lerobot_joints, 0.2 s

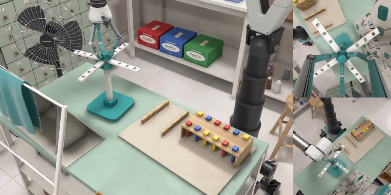R joints 103 50 -106 69 -80 88 -114, 619 -347 277, 0 0 -100, 65 -76 0, 37, tips 0 -25 199, 22 12 199, -22 12 199. Torso joints 516. Base. Camera 1234 598 907, -52 -60 -61, -74 67 -2
{"j1.pos": 103.4, "j2.pos": 50.2, "j3.pos": -105.9, "j4.pos": 68.6, "j5.pos": -80.3, "j6.pos": 87.9, "j7.pos": -113.5, "grip.pos": 21, "thumb_x.pos": 0.0, "thumb_y.pos": -24.8, "thumb_z.pos": 199.0, "index_x.pos": 21.7, "index_y.pos": 12.4, "index_z.pos": 199.3, "middle_x.pos": -21.6, "middle_y.pos": 12.4, "middle_z.pos": 199.3, "t1.pos": 516.1, "forward.pos": 0.0, "left.pos": 0.0, "turn_left.pos": 0.0}

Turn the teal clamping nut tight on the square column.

{"j1.pos": 103.1, "j2.pos": 50.2, "j3.pos": -105.5, "j4.pos": 68.5, "j5.pos": -80.5, "j6.pos": 88.1, "j7.pos": -153.1, "grip.pos": 21, "thumb_x.pos": 0.0, "thumb_y.pos": -24.0, "thumb_z.pos": 198.9, "index_x.pos": 21.3, "index_y.pos": 11.8, "index_z.pos": 199.2, "middle_x.pos": -21.1, "middle_y.pos": 11.6, "middle_z.pos": 199.2, "t1.pos": 516.2, "forward.pos": 0.1, "left.pos": -0.1, "turn_left.pos": 0.0}
